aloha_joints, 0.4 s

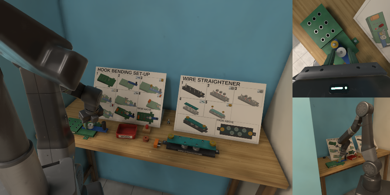R joints 20 17 110 21 39 -53, 418 -141 40, 34 12 -93, 31 -95 -1, 40. Torso joints 377. Base. Camera -418 -97 659, 80 -35 -50, -39 -92 1
[0.349, 0.299, 1.915, 0.373, 0.674, -0.931, 0.36, 0.377, 0.000, 0.000, 0.000]

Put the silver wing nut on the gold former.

[0.380, 0.194, 1.862, 0.281, 0.815, -0.829, 0.27, 0.377, 0.000, 0.000, 0.000]
